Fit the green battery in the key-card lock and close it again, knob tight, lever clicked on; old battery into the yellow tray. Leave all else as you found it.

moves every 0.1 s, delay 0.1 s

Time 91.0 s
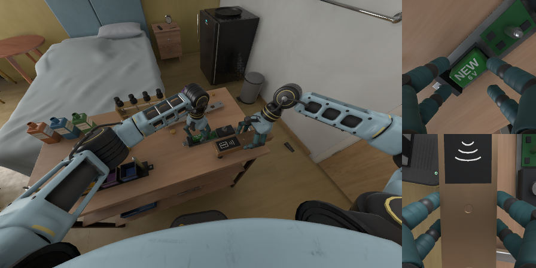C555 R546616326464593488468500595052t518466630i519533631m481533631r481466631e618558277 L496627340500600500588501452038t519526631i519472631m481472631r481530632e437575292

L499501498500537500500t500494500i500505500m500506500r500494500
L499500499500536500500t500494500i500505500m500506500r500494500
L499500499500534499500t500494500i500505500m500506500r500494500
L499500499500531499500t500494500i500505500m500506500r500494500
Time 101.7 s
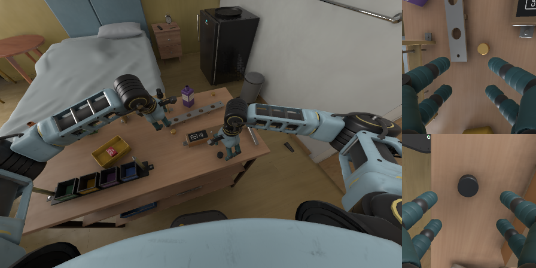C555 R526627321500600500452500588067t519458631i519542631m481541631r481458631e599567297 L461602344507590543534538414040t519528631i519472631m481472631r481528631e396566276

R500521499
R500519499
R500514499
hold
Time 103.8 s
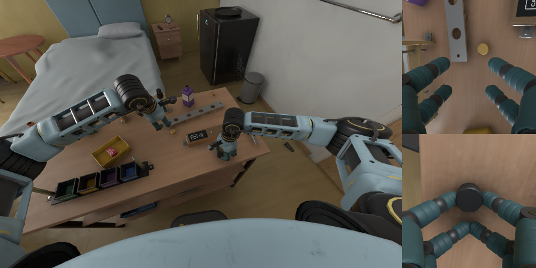C555 R526635321500600500452500588021t519482630i519519630m481506626r481494626e598570297 L461602344507590543534538414040t519528631i519472631m481472631r481528631e396567276

R500477499i500475489
R500480499
R500487499
hold
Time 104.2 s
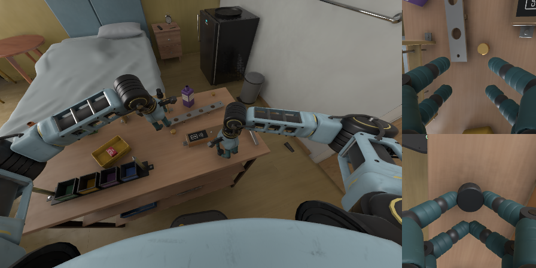C555 R526629321500600500453500588021t519483630i519520631m481506626r481494626e599568297 L461602344507590543534538414040t519528631i519472631m481472631r481528631e396566276

hold
hold
hold
R500493500500499500500
R499485502500497500500
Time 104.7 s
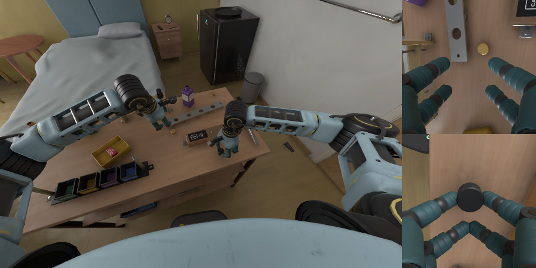C555 R526628321500600500452500588021t519483630i519520631m481505626r481494626e599567297 L461602344507590543534538414040t519528631i519472631m481472631r481528631e396566276

R496476510500495500500
R493472520500493500500
R487477536500491500500
R483485548500490500500
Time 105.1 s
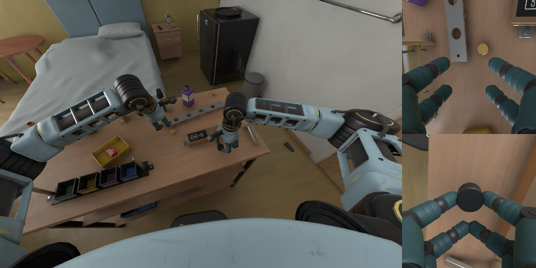C555 R525622325500600500448500585021t519483630i519520631m481505626r481494626e598565299 L461602344507590543534538414040t519528631i519472631m481472631r481528631e396566276

R481493555501489500500
R480498556502489500500
R483503548502489500500
R487507536502491500500
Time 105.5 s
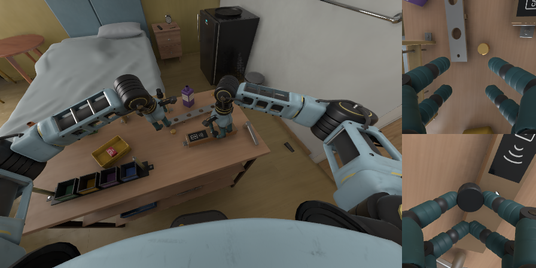C555 R519620341500600500439500579021t519483630i519520631m481505626r481494626e589564305 L461603344507590543534538414040t519528631i519472631m481472631r481528631e396566276

R493510522502493500500
R497512511
hold
hold
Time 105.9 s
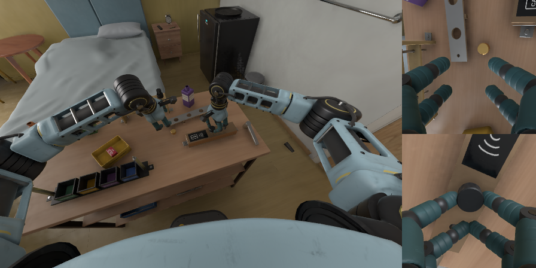C555 R517623349500600501433499574021t519483630i519520631m481505626r481494626e582564307 L461602344507590543534538414040t519528631i519472631m481472631r481528631e396566276

hold
hold
R500500499t500515495i500473488r500510495
hold
R500500499
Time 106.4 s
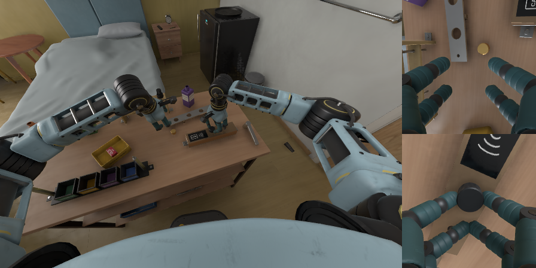C555 R517624349500600502433499574021t519483630i519520631m481505626r481494626e582565307 L461602344507590543534538414040t519528631i519472631m481472631r481528631e396566276

R500502499501500501500
R500505499
R500507499
R500507499501501500500
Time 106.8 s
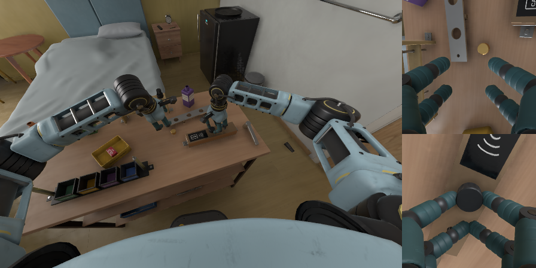C555 R517624349499600502433498574021t519482630i519519631m481505626r481494626e582565307 L461602344507590543534538414040t519528631i519472631m481472631r481528631e396566276

R501505498501508500500
R501503496500517500500
R502502494500530500500
R503502492500541500500
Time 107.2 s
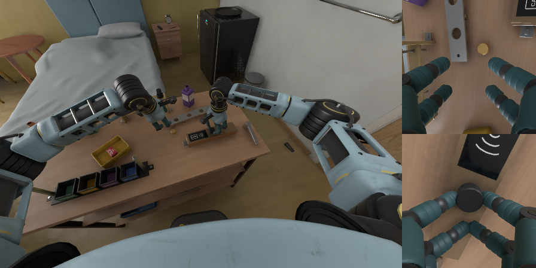C555 R517626349499600503437497578021t519482630i519519631m481505626r481494626e583566307 L461602344507590543534538414040t519528631i519472631m481472631r481528631e396566276

R502501490500555500500
R501501488500567500500
R499501487500575500500
R496501487500579500500
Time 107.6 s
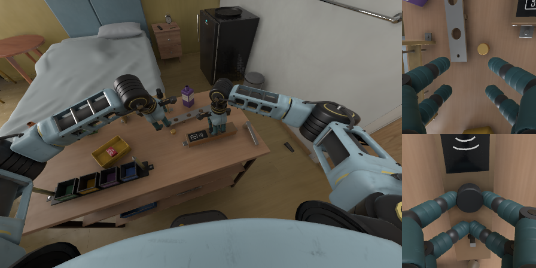C555 R518626347500600503483497598021t519482630i519519631m481505626r481494626e583567306 L461603344507590543534538414040t519528631i519472631m481472631r481528631e395567276

R493501488500581500500
R491501489500581500500
R489501491500581500500
R488501493500581500500
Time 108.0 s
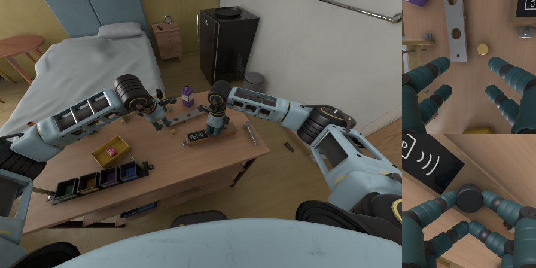C555 R516626343502600502561498579021t519482630i519519631m481505626r481494626e582570306 L461602344507590543534539414040t519528631i519472631m481472631r481528631e395567277

R487501496500581500500
R486501499500582500500
R486501502500582500500
R487501505500582500500
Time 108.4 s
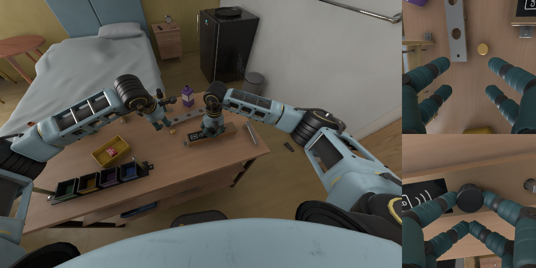C555 R513626342502600500600498507021t519482630i519519631m481505626r481494626e579573306 L461602344507590543534539414040t519528631i519472631m481472631r481528631e396567277

R489502508500581500500
R491501509500581500500
R494501511500581500500
R496501512500581501500
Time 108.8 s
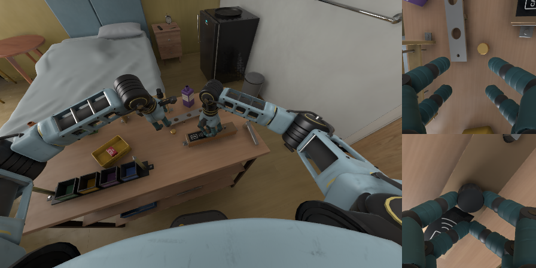C555 R509626343501600498571498430021t519483630i519520631m481505626r481494626e575576306 L461602344507590543534539414040t519528631i519472631m481472631r481528631e396567277

R499501513500581501500
R502501513500581501500
R505502512500581500500
R507502511500581500500
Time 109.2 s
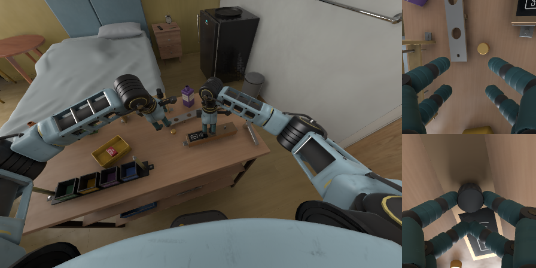C555 R508626347499600498494498400021t519483630i519520631m481505626r481494626e572579305 L461602344507590543534538414040t519528631i519472631m481472631r481528631e396567277

R509501509500581500500
R511501507500581500500
R513499504500582500500
R513498502500580500500
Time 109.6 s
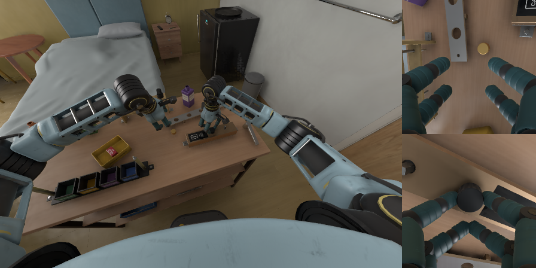C555 R510626350497600499422498438021t519483630i519520631m481505626r481494626e572582304 L461603344507590543534538414040t519528631i519472631m481472631r481528631e396567276

R512498500500570500500
R509498498501555500500e499512492 L501499499
R506498498501536500500
hold
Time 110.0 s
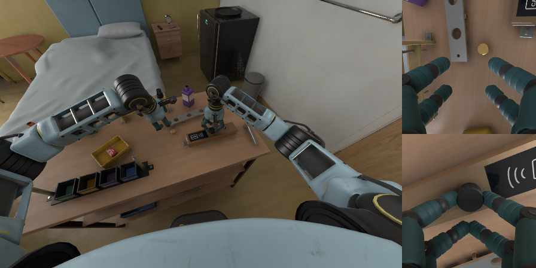C555 R514626351498600501400498510021t519483630i519520631m481505626r481494626e573586301 L461602344507590543534538414040t519528631i519472631m481472631r481528631e396566276

R502498499500508500500
hold
hold
hold
